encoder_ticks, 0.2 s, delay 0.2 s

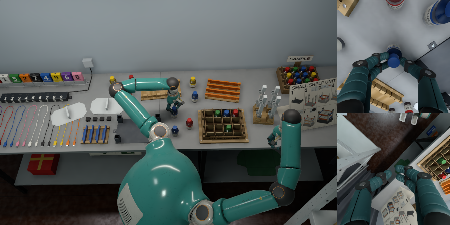R joints 151 57 -86 74 119 -109 -53, 529 -139 311, -1 -1 -100, -27 96 -1, 8, tips 0 -13 145, 12 11 146, -12 12 146. L joints 113 136 -84 134 -73 83 -141, 295 443 79, -1 0 -100, -96 -28 1, 20, tips 0 20 146, 12 -18 147, -12 -15 147. Torso joints 347. Base. Camera -169 -494 1551, 24 52 -82, 88 -48 -5
3763,2701,1074,2885,3404,803,1442,8,0,-13,145,12,11,146,-12,12,146,3333,3594,1090,3574,1212,2992,443,20,0,20,146,12,-18,147,-12,-15,147,347,0,0,2048

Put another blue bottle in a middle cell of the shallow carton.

3763,2702,1074,2886,3404,803,1442,8,0,-12,145,12,11,146,-12,12,146,3338,3596,1114,3568,1230,3016,442,3,0,12,143,12,-11,145,-12,-9,145,347,0,0,2048
